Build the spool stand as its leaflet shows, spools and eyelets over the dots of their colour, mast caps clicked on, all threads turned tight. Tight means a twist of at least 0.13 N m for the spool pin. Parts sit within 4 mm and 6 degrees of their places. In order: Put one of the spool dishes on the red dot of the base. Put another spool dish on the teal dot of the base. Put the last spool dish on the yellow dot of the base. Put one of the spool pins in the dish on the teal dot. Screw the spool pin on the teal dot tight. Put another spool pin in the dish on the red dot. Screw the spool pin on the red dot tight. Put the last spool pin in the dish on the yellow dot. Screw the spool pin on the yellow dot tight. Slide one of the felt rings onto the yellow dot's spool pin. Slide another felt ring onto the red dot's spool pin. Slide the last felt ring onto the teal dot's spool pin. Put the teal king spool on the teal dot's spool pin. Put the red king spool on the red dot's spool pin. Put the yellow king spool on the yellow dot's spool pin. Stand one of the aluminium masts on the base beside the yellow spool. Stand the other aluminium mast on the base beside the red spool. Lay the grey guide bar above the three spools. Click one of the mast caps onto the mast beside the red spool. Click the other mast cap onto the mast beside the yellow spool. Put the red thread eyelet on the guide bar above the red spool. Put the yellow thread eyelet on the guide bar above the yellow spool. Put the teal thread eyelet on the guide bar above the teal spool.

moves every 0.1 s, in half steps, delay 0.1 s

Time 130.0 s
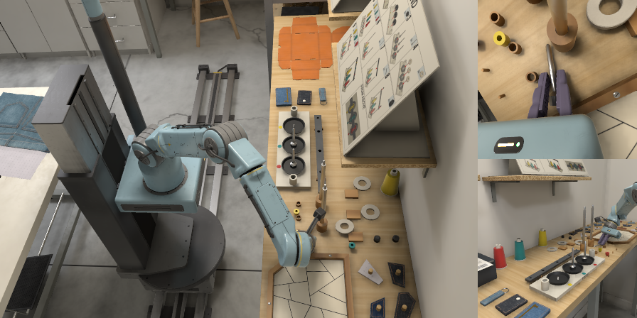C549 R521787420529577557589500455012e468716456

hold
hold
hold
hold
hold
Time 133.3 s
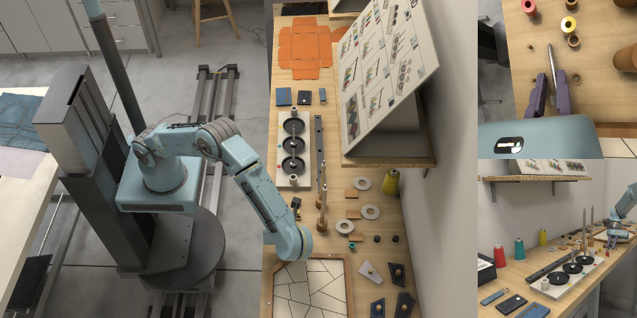C549 R507787428500577564600500501016e464712455

R506476499497500501500
R503462502490500501500
R501456503481500499500
R497468505461502500500
R497484505442502500500
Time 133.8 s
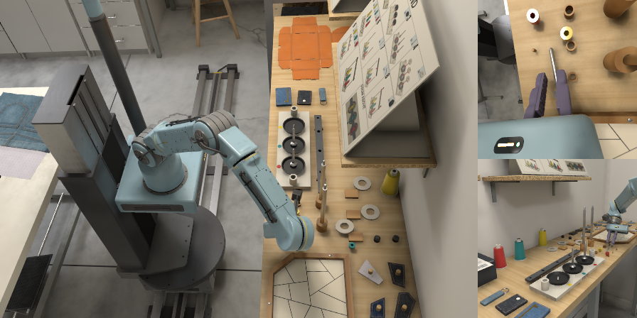C549 R507780428500582558600500501016e463707460

R496494507433500499500e496440610
R494500501433500499500
R498500503432500500500
R500494507432502500500e488464600
R505490511441502499500e488472583
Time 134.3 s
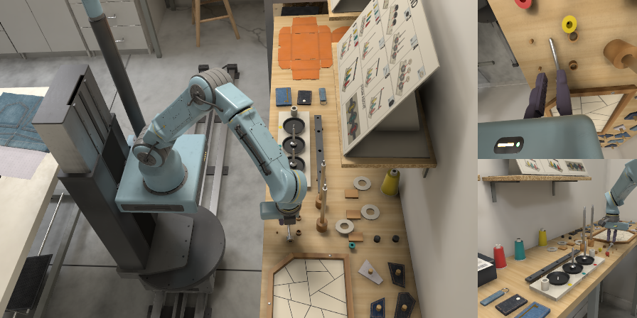C549 R506778429500600502600500500016e461692487

R508488510457500500500e493486560
R506492506476500500500e500496539
hold
R500500500
hold
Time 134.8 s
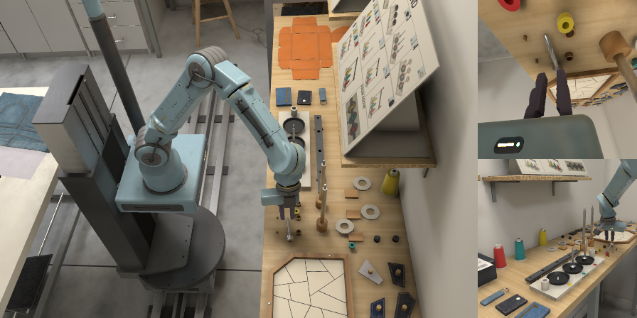C549 R507776431501595469600499500016e459689501

hold
R500518500499498502500
R501538498
R502548497502498501500
R498548496
